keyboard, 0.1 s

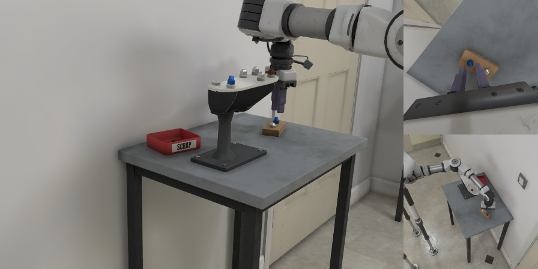R 241 323 1399, 0 100 2, 37 1 -93, 23. Base. Camera 392, 1 28 96, 100 -3 0

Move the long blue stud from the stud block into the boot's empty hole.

> f3 e1
